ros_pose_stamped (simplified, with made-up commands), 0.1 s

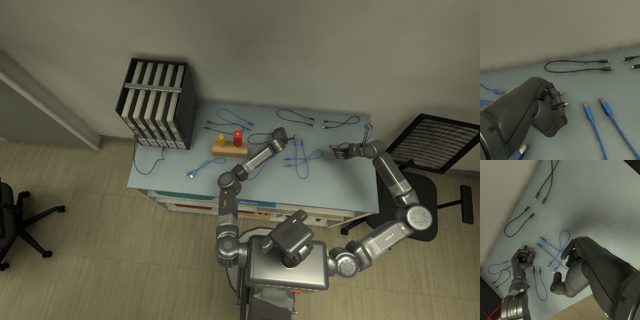R 580 -215 201, 12 90 -41, 29 -43 -86, 18, tips 17 24 106, 17 70 107, 6 44 74, -10 41 66, -21 39 59. L 700 -31 17, 11 -42 -90, -97 -24 -1, 0, tips 18 -35 106, 20 -55 108, 6 -44 67, -10 -40 59, -21 -39 54. Base. Camera 35 178 1354, 35 3 -93, 9 -100 1
right_pose: {position: {x: 0.5803, y: -0.2148, z: 0.2007}, orientation: {x: -0.834, y: -0.093, z: -0.132, w: 0.528}}
right_gripper: {position: 0.0180}
right_thumb: {thumb_x: 0.0167, thumb_y: 0.0239, thumb_z: 0.1065}
right_index: {index_x: 0.0170, index_y: 0.0699, index_z: 0.1074}
right_middle: {middle_x: 0.0061, middle_y: 0.0439, middle_z: 0.0742}
right_ring: {ring_x: -0.0101, ring_y: 0.0406, ring_z: 0.0659}
right_little: {little_x: -0.0212, little_y: 0.0390, little_z: 0.0594}
left_pose: {position: {x: 0.7000, y: -0.0308, z: 0.0172}, orientation: {x: 0.766, y: -0.602, z: 0.178, w: 0.136}}
left_gripper: {position: 0.0000}
left_thumb: {thumb_x: 0.0180, thumb_y: -0.0351, thumb_z: 0.1056}
left_index: {index_x: 0.0198, index_y: -0.0551, index_z: 0.1076}
left_middle: {middle_x: 0.0065, middle_y: -0.0437, middle_z: 0.0673}
left_ring: {ring_x: -0.0097, ring_y: -0.0402, ring_z: 0.0593}
left_little: {little_x: -0.0209, little_y: -0.0392, little_z: 0.0540}
base: {forward: 0.0000, left: 0.0000, turn_left: 0.000}

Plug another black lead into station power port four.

right_pose: {position: {x: 0.5799, y: -0.2149, z: 0.2009}, orientation: {x: -0.834, y: -0.093, z: -0.132, w: 0.527}}
right_gripper: {position: 0.0185}
right_thumb: {thumb_x: 0.0164, thumb_y: 0.0232, thumb_z: 0.1065}
right_index: {index_x: 0.0164, index_y: 0.0699, index_z: 0.1073}
right_middle: {middle_x: 0.0056, middle_y: 0.0436, middle_z: 0.0746}
right_ring: {ring_x: -0.0102, ring_y: 0.0408, ring_z: 0.0657}
right_little: {little_x: -0.0208, little_y: 0.0390, little_z: 0.0593}
left_pose: {position: {x: 0.7057, y: -0.0410, z: 0.0736}, orientation: {x: 0.737, y: -0.619, z: 0.224, w: 0.149}}
left_gripper: {position: 0.0003}
left_thumb: {thumb_x: 0.0180, thumb_y: -0.0391, thumb_z: 0.1036}
left_index: {index_x: 0.0198, index_y: -0.0501, index_z: 0.1046}
left_middle: {middle_x: 0.0065, middle_y: -0.0437, middle_z: 0.0642}
left_ring: {ring_x: -0.0097, ring_y: -0.0412, ring_z: 0.0563}
left_little: {little_x: -0.0210, little_y: -0.0402, little_z: 0.0520}
base: {forward: -0.0002, left: 0.0001, turn_left: 0.000}
